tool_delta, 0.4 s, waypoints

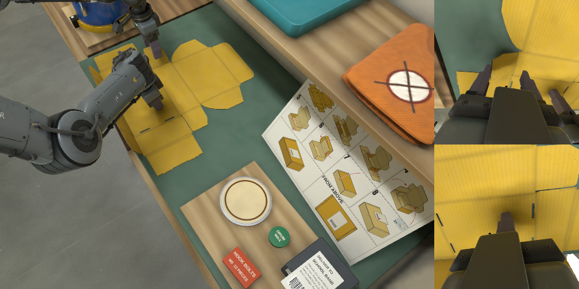R -190 821 617, 17 98 12, 57 0 -82, 0. L -218 779 822, 10 99 -6, 51 -10 -86, 65. Base. Camera 1638, 0 87 50, 100 1 0

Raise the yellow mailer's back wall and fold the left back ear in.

R493503510500500500500 L499541481493500500499 B500500500
